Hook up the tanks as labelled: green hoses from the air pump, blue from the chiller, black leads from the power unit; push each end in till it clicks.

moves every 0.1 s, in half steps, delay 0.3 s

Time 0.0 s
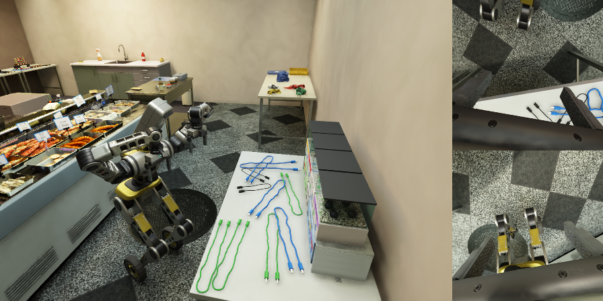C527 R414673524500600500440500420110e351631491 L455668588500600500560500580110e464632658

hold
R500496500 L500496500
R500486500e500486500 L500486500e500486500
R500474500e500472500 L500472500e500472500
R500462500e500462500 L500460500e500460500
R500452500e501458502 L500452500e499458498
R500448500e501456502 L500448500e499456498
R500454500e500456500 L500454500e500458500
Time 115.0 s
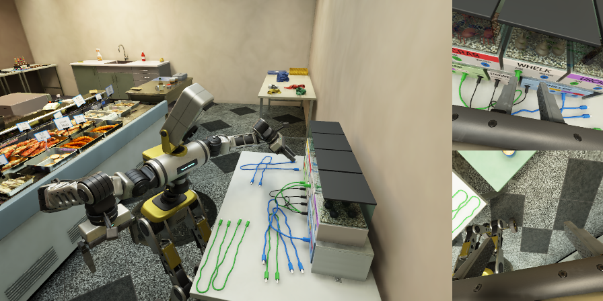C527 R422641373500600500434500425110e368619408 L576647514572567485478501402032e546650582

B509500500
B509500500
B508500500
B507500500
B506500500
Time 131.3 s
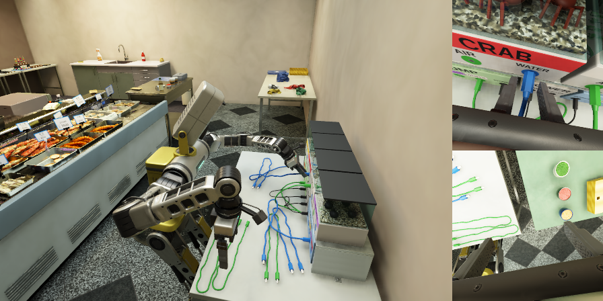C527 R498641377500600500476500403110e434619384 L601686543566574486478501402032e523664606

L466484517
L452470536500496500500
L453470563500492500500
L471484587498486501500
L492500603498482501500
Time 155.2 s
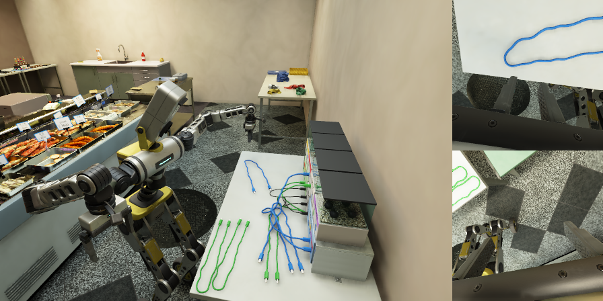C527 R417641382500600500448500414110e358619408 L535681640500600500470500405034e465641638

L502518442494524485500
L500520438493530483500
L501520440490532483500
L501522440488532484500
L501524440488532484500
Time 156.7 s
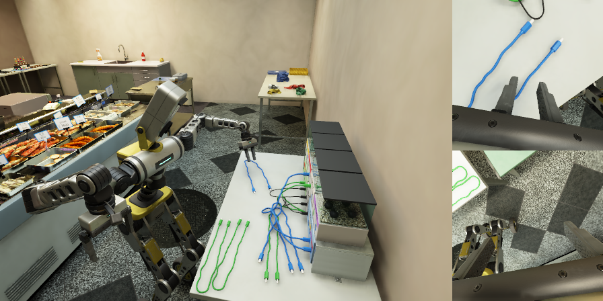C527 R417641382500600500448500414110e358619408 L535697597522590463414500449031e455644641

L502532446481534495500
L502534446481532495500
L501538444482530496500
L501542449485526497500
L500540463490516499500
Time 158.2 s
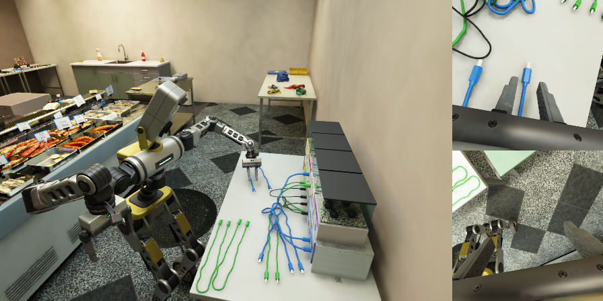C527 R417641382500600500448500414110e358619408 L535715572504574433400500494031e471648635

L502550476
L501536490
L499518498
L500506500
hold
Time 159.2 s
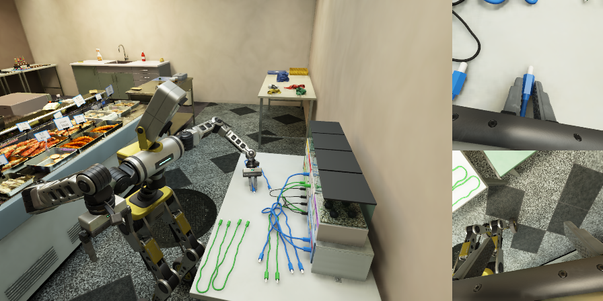C527 R417641382500600500448500414110e358619408 L536727565504574433400500494016e479648631

hold
L499488503
L498470508500498500500
L492446518500488500500e448500525
L488430527500476500500e427502534
L484430532500468500500e416500534
L482434533503464501500e421494526
L484436532504462503500e422492521
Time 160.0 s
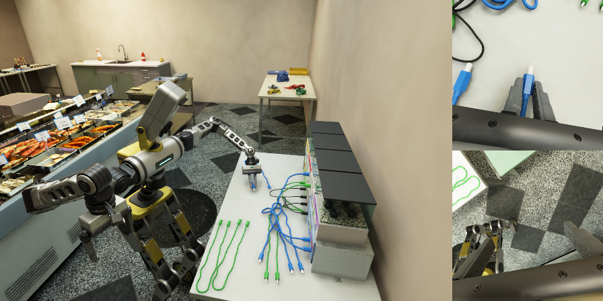C527 R417641382500600500448500414110e358619408 L535721567507574434400500490016e474648634

L484436532506462503500e433486515
L483436528507462505500
L485438522508462507500
L488436516509462508500
L492434509509462508500
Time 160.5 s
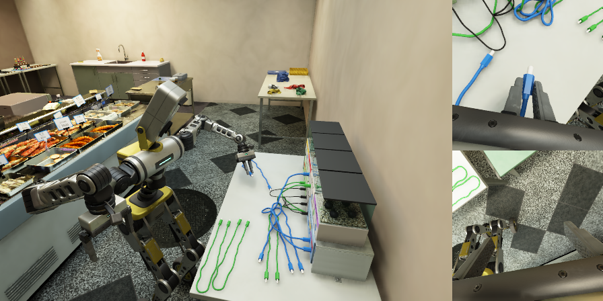C527 R417641382500600500448500414110e358618408 L530701577529577443410500455016e450645641

L495434496510462510500
L501438481510464510500
L509446467509464511500e561496491
L515454457507462512500e584508487
L521462447507462512500
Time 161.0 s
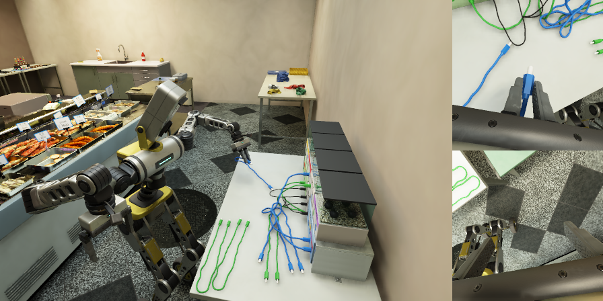C527 R417641382500600500448500414110e358618408 L528685579539583461429500430016e447640641

L524468441507462512500
L525478438505462513500
L528482436504464511500
L536486425503470510500
L541490410502478508500
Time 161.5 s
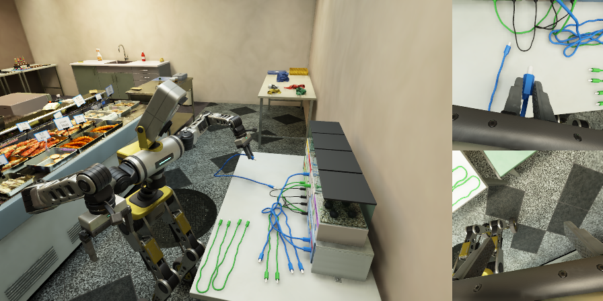C527 R417641382500600500448500414110e357618408 L532673565539590483459500409016e477642632

L545496401
L548504397500498500500
L550512398499500494500
L551520400498500488500
L551528400495500482500
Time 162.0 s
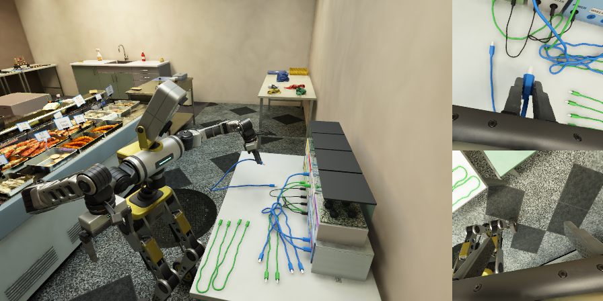C527 R417641382500600500448500414110e357618408 L541670546535593492478500402016e500647613

L551536403494502478500
L551546407495502475500
L551556411495502475500
L549566420493500476500
L547574428494502478500
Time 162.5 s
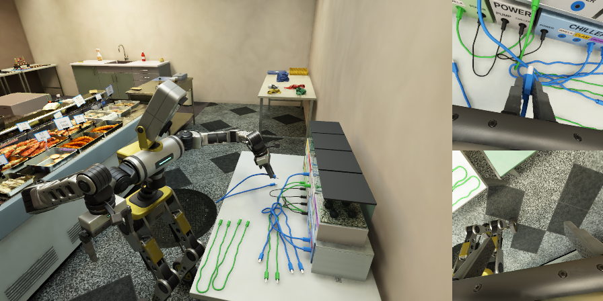C527 R417641382500600500448500414110e357618408 L555676519546588490479500402016e512652590

L545582438495502482500
L544590448497502486500
L543596458497502490500
L543596466
L542584476499500498500
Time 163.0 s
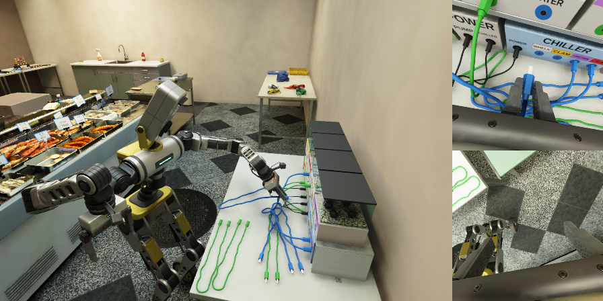C527 R417641382500600500448500414110e357618408 L568696497563577486479500402016e513663571

L538564486
L535542492
L530524497
L518512499
hold
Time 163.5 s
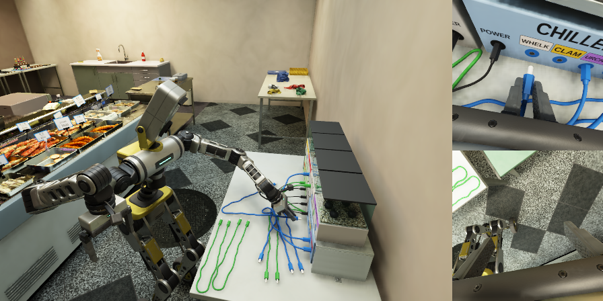C527 R417641382500600500448500414110e357618408 L578716489565575486479500402016e511670562

hold
hold
hold
hold
L502502499
hold
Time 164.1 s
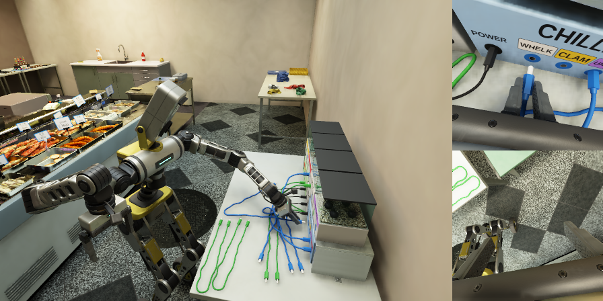C527 R417641382500600500448500414110e357618408 L582719489565574485478500402016e511670559

L502500499
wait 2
L508500498
L514500497
L519498496
L522498494
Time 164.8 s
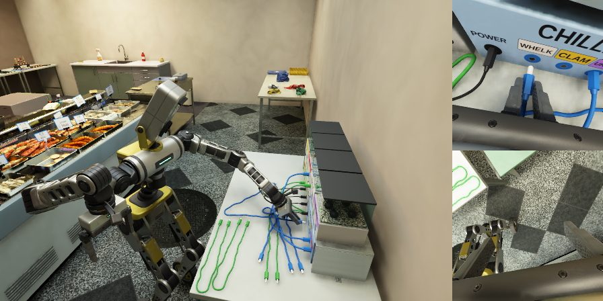C527 R417641382500600500448500414110e357618408 L583719488565575485478500402016e510670558

L527500494501500497500
L527500494500500496500
L531500494499502494500
L533500493498500492500
L537500493
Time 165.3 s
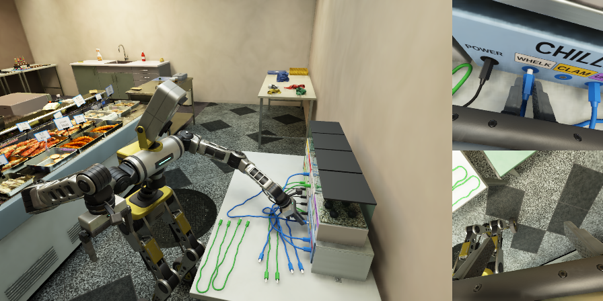C527 R417641382500600500448500414110e358618408 L588719487566574486479501402016e510669554

L537500493498502492500
L538500495
L536500494
L528500496496502493500
L506508499501500502500 B500500500
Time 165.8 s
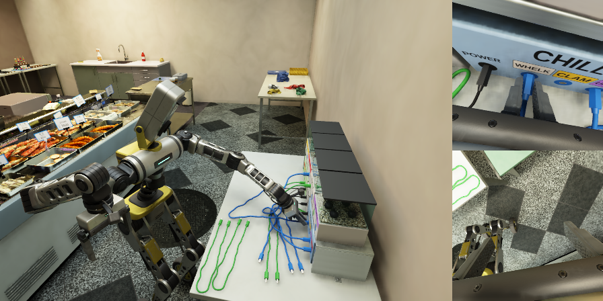C527 R416641383501600500448500414110e357618408 L590719487566574487479501402016e509669549

hold
hold
hold
hold
L505508497
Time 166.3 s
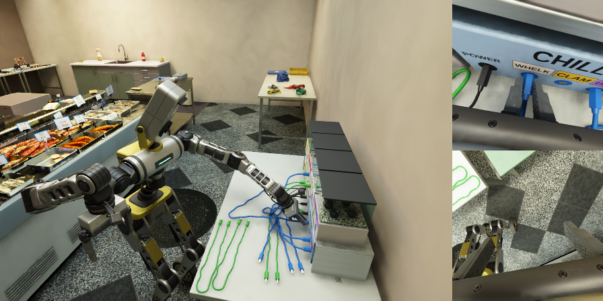C527 R417641383500600500448500414110e357618408 L590719487565575487479502402016e509668550

L503508498
L502506499
L500504500
L498504501
hold
L495504503
L492504502
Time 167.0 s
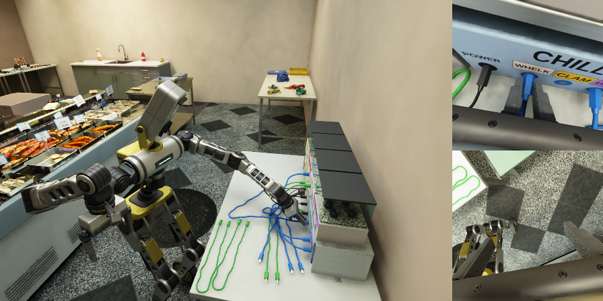C527 R417641382500600500448500414110e357618408 L590719487565575487479502402016e509668550

hold
hold
L492502502501500502516
hold
hold
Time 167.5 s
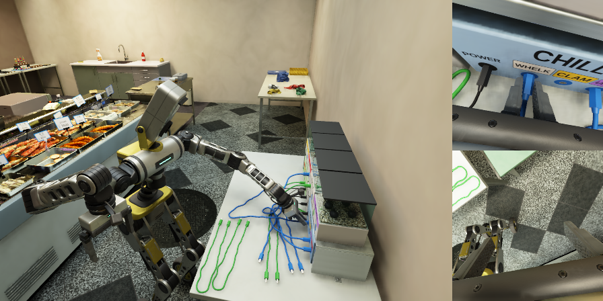C527 R417641382500600500448500414110e357618408 L590719487566574486478501402016e510669551

L501500502
L497500502
L483494503
L463488507
L439476514
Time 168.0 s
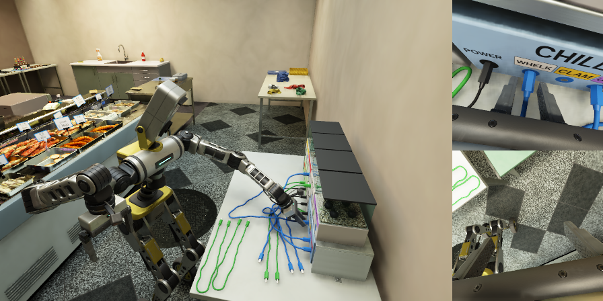C527 R417641382500600500448500414110e357618408 L589719487565575487478502402032e510669552

L429456517500498500500
L443426514500494500500
L463410512498488501500
L478412522498478501500
L485432547501470502500
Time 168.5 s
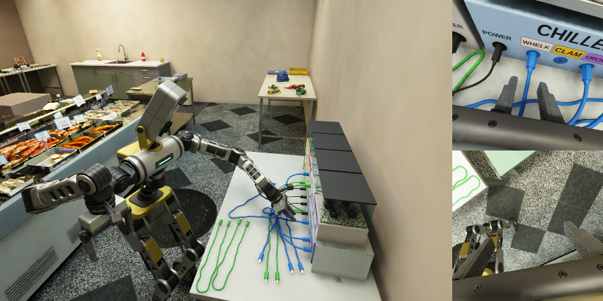C527 R417641383500600500448500414110e357618408 L574709491566574488480502402032e512668565

L485468580501468502500
L485498603500466500500
L486514614500466500500
L486514614500466500500
L484514615500466500500
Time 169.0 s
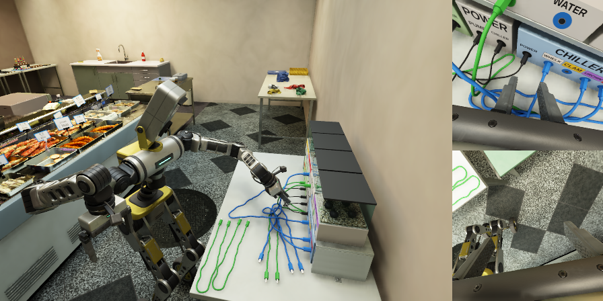C527 R417641382500600500448500414110e357618408 L570696504567575502502501400032e513663569

L484514615500466500500
L484516615500468500500
L483516613500468500500
L483514613500466500500
L485516612500466500500e473482561
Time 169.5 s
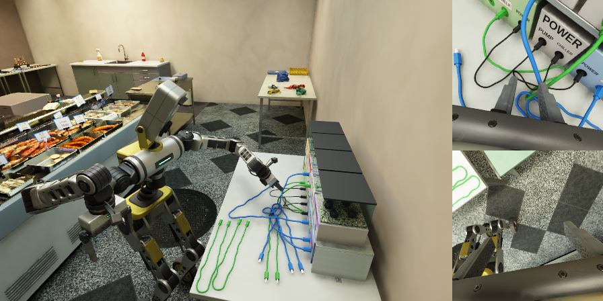C527 R417641382500600500448500414110e357618408 L566700537563574523535500406032e508664593

L485520612500466500500
L486530602501470502500
L488548580501476502500
L492556555500484500500
L496548525500492500500
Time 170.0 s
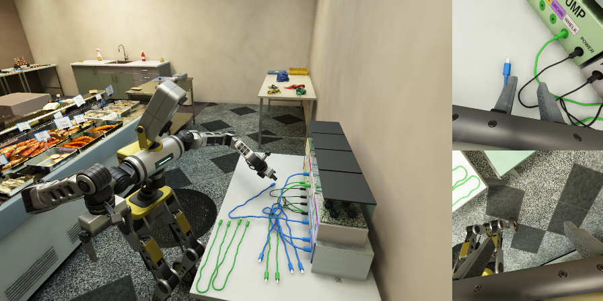C527 R417641382500600500448500414110e357618408 L562704564554574539560499420032e502661606

L498534505
hold
L500504500
hold
hold
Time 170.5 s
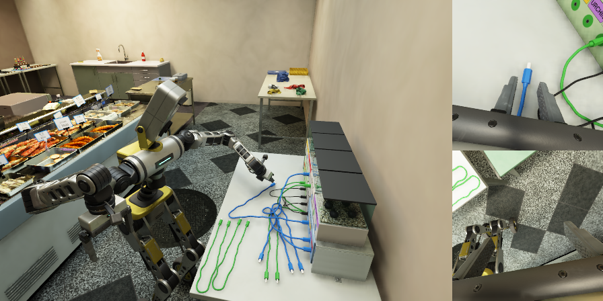C527 R417641382500600500448500414110e357618408 L561716574549575545567500426032e498663611

hold
hold
L499498498
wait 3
L508510507
L518520515
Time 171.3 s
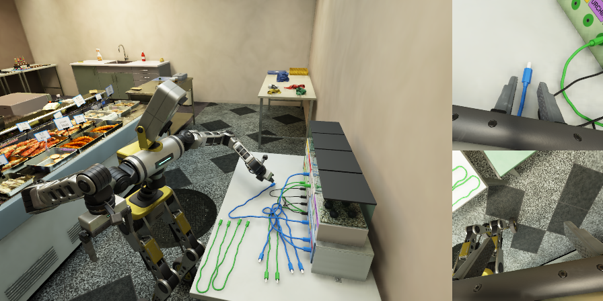C527 R417641382500600500448500414110e357618408 L561715574549575545567500426032e498663611

L524538523
L526550522
L518548515
L508534507
L501518502
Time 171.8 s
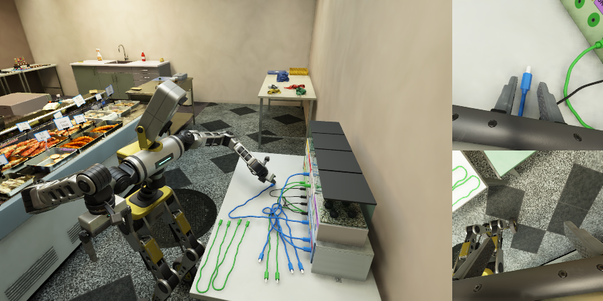C527 R417641382500600500448500414110e357618408 L565721577549575545567500426032e498664611

L500506500
hold
L500504500500500500468
hold
hold
L500504500
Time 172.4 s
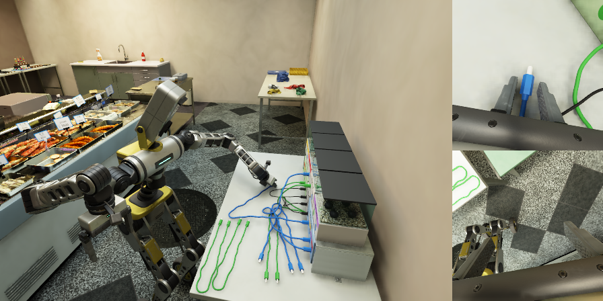C527 R417641382500600500448500414110e357618408 L566727579550574545567500426031e498666610

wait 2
L499488498
L497470495
L492440482500506500500
L482420464500514500500
L477414444500522500500
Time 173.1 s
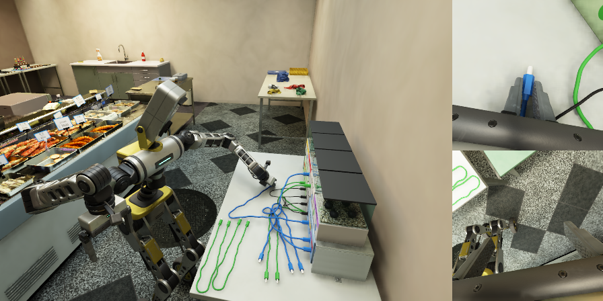C527 R417641382500600500448500414110e357618408 L566727579550574545567500426016e498666610

L474422430500530500500
L475430415500534500500
L479436406500534500500
L486444398500534500500e528496461
L494448396500534500500
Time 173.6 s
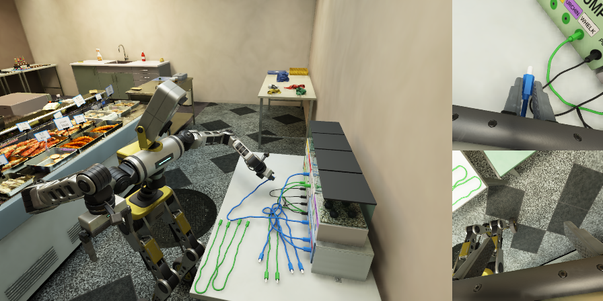C527 R417641382500600500448500414110e357618408 L561707567556574536554500416016e499661612

L502454393500536500500
L507458390500536500500
L516464390500534500500
L525468389500534500500
L536474393500536500500
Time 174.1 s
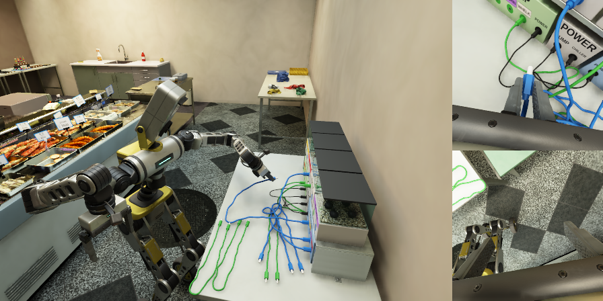C527 R417641382500600500448500414110e357618408 L558692541565574517525500403016e506660601

L547478396500536500500
L560488402497532499500
L568496413497528499500
L568506437499518498500
L562512460499508498500
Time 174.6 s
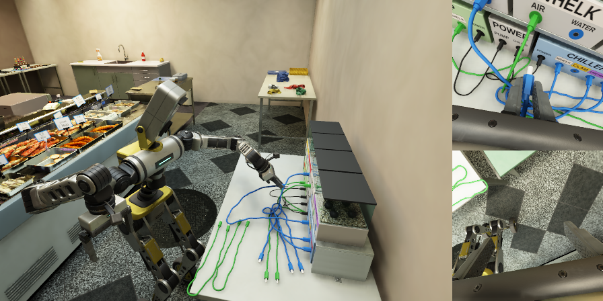C527 R417641383500600500448500414110e357618408 L566684511567575496493501400016e512659582

L550512479
L538508490
L521504497500500500500
L507502501
hold
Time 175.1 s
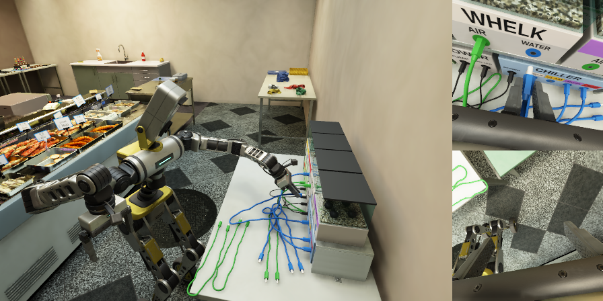C527 R417641382500600500448500414110e357618408 L581685496565574486479500402016e514658567

hold
hold
hold
hold
L501502502
hold
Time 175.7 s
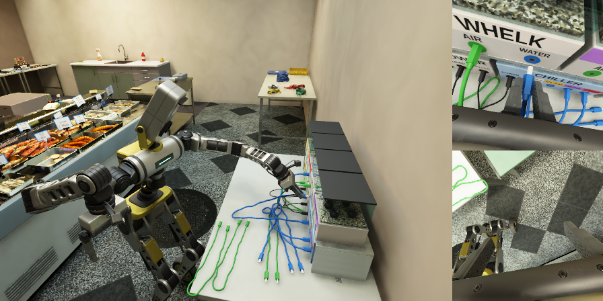C527 R417641382500600500448500414110e357618408 L584686495565574486478500402016e514658565

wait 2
L503498498
L511498496499500498500
L517500493
L522500494
L525500495499500498500
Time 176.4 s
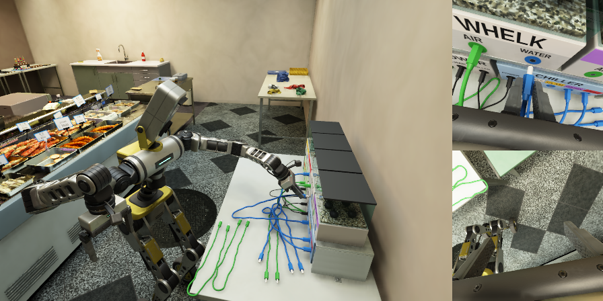C527 R417641383500600500448500414110e357618408 L585686495565574486479500402016e514658565

L525500495498500497500
L528500496499500494500
L531500494
L536500494499500494500
L540500494498502492500
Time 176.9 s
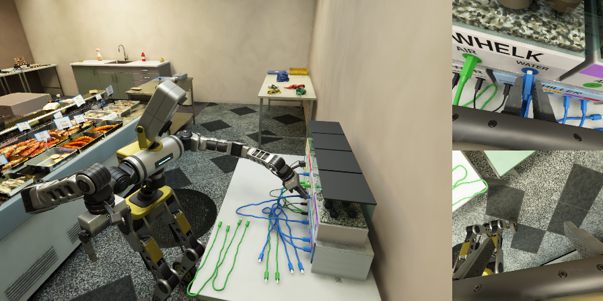C527 R417641383500600500448500414110e357618408 L590686494566573485479500402016e514657561

L534500495
L531500494497500490500
L523500496498500492500
L514500497497500495500
L504500500498500497500
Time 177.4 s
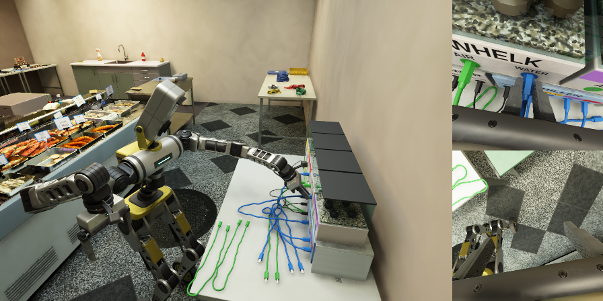C527 R416641383500600500448500414110e357618408 L591686493566574486478500402016e514657558

L496500500500500500500
L496500500
L496500500
hold
hold
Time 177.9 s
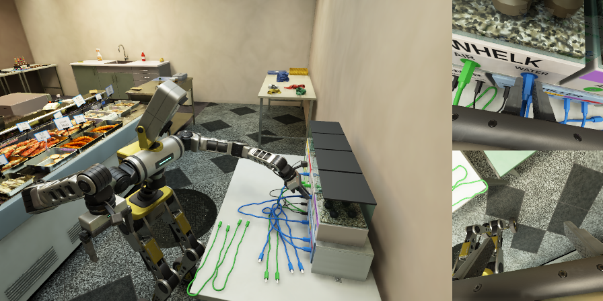C527 R417641382500600500448500414110e357618408 L591686493566574486478500402016e514657560

L496500500498500501516
hold
L497500502500500500500
hold
L494498501
L483494503
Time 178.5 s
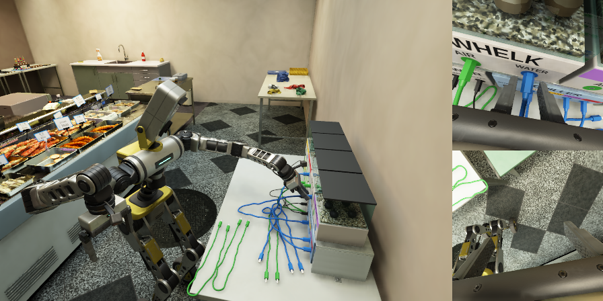C527 R417641383500600500448500414110e357618408 L590686494566574485478500402032e514657560

L464482506
L447468512
L433452515
L425444517
L422462516
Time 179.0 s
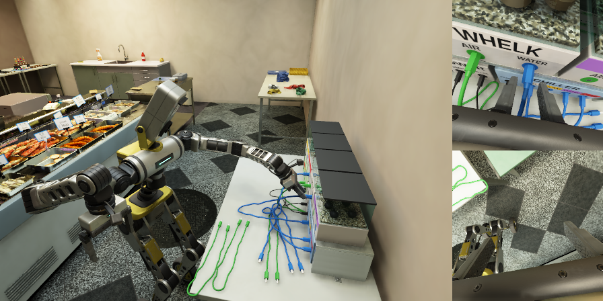C527 R417641382500600500448500414110e357618408 L585683495566574485478500402032e514657563

L424500515e497500536
L441526513
L464530509
L481520504
L491510500
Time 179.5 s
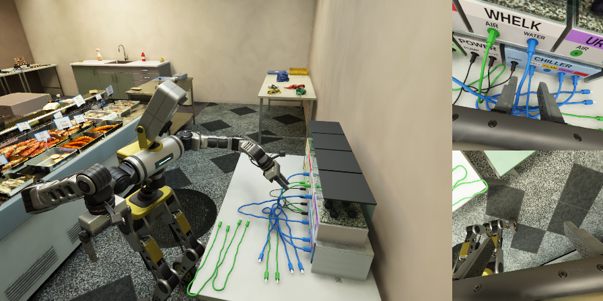C527 R417641383500600500448500414110e357618408 L564677499566573485478500402032e514656576

L497504499
hold
hold
hold
B499500499
B493500489
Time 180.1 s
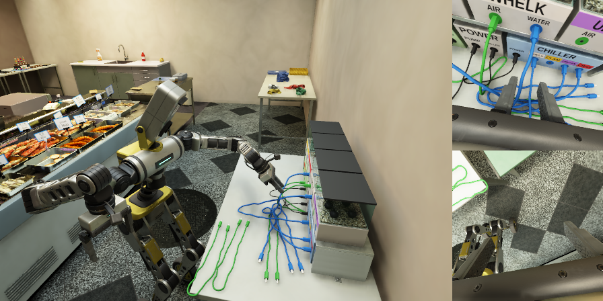C527 R417641382500600500448500414110e357618408 L562680500566574485478500402032e514658577

B483500472
R494500501 L497496499 B473501454
L495496498 B467502445
B467502446
R500498500 L500500500 B473501457
B485500475
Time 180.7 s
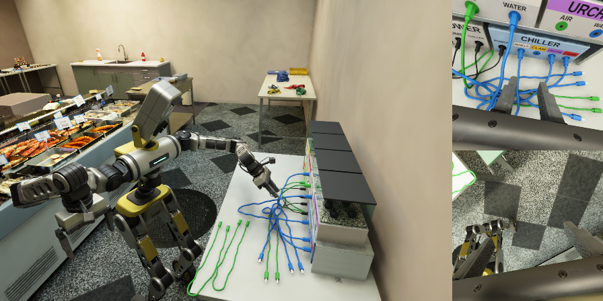C527 R396641386500600500440500420110e343619415 L552680489564574479469500405032e512658572

R505500497 L504502500
R508502498 L505504502
hold
hold
hold
